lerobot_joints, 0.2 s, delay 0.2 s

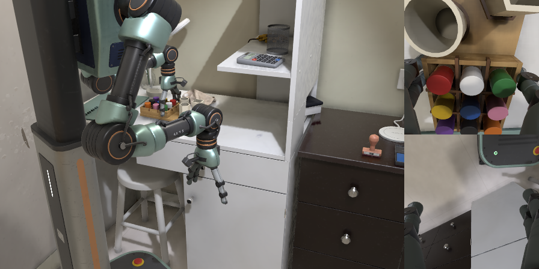R joints -40 9 128 7 -88 -85, 204 -260 762, 0 0 -100, 0 100 0, 126, tips 0 -75 146, 12 74 147, -12 74 147. L joints 10 10 91 10 -102 25, 471 295 791, 0 -1 -100, -91 -42 1, 110, tips 0 64 146, 12 -63 147, -12 -63 147. Torso joints 749. Base. Camera -498 -1093 1462, 57 70 -43, 77 -64 -2
{"right_j1.pos": -39.9, "right_j2.pos": 8.7, "right_j3.pos": 128.5, "right_j4.pos": 6.7, "right_j5.pos": -88.2, "right_j6.pos": -84.6, "right_grip.pos": 100, "right_thumb_x.pos": 0.0, "right_thumb_y.pos": -74.9, "right_thumb_z.pos": 145.6, "right_index_x.pos": 11.5, "right_index_y.pos": 73.6, "right_index_z.pos": 146.7, "right_middle_x.pos": -11.5, "right_middle_y.pos": 73.6, "right_middle_z.pos": 146.7, "left_j1.pos": 10.2, "left_j2.pos": 9.8, "left_j3.pos": 91.2, "left_j4.pos": 10.2, "left_j5.pos": -101.6, "left_j6.pos": 24.8, "left_grip.pos": 87, "left_thumb_x.pos": 0.0, "left_thumb_y.pos": 64.0, "left_thumb_z.pos": 146.3, "left_index_x.pos": 11.5, "left_index_y.pos": -62.7, "left_index_z.pos": 146.9, "left_middle_x.pos": -11.5, "left_middle_y.pos": -62.7, "left_middle_z.pos": 147.1, "t1.pos": 749.4, "forward.pos": 0.0, "left.pos": 0.0, "turn_left.pos": 0.0}

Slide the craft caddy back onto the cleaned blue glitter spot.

{"right_j1.pos": -40.2, "right_j2.pos": 8.8, "right_j3.pos": 128.5, "right_j4.pos": 6.8, "right_j5.pos": -87.9, "right_j6.pos": -84.5, "right_grip.pos": 100, "right_thumb_x.pos": 0.0, "right_thumb_y.pos": -74.9, "right_thumb_z.pos": 145.6, "right_index_x.pos": 11.5, "right_index_y.pos": 73.6, "right_index_z.pos": 146.8, "right_middle_x.pos": -11.5, "right_middle_y.pos": 73.6, "right_middle_z.pos": 146.8, "left_j1.pos": 17.4, "left_j2.pos": 8.8, "left_j3.pos": 81.1, "left_j4.pos": 8.8, "left_j5.pos": -98.4, "left_j6.pos": 23.2, "left_grip.pos": 75, "left_thumb_x.pos": 0.0, "left_thumb_y.pos": 28.8, "left_thumb_z.pos": 147.0, "left_index_x.pos": 11.5, "left_index_y.pos": -32.8, "left_index_z.pos": 148.2, "left_middle_x.pos": -11.5, "left_middle_y.pos": -34.4, "left_middle_z.pos": 148.7, "t1.pos": 749.6, "forward.pos": 0.0, "left.pos": -0.1, "turn_left.pos": 0.0}
